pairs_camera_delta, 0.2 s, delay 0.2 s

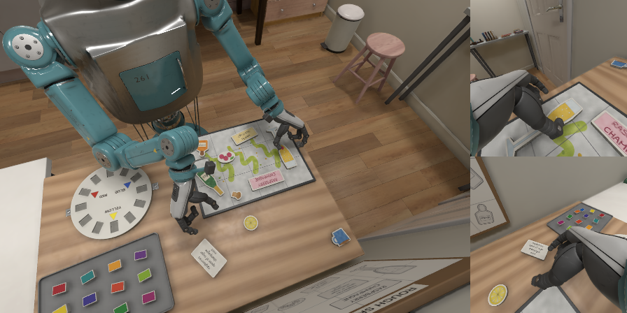R -83 167 562, 53 59 61, -64 75 -17, 45, tips 15 6 125, 15 88 125, 6 44 74. L 193 -36 727, 6 84 54, -99 13 -10, 43, tips 15 -7 119, 15 -88 122, 6 -43 74. Base. Camera 676, 2 -46 -89

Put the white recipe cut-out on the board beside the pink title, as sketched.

R: position x=-4 y=+77 z=+2 rotation rx=-4.3 ry=-7.9 rz=+4.3 grip=+3 thumb thumb_x=+0 thumb_y=-2 thumb_z=+0 index index_x=+0 index_y=+2 index_z=+0 middle middle_x=+0 middle_y=+0 middle_z=+0 | L: position x=+18 y=-30 z=-32 rotation rx=-0.2 ry=+6.9 rz=+13.3 grip=+4 thumb thumb_x=+0 thumb_y=+4 thumb_z=+6 index index_x=+0 index_y=-2 index_z=+3 middle middle_x=+0 middle_y=+0 middle_z=+0 | base forward=+0 left=+0 turn_left=+0.0
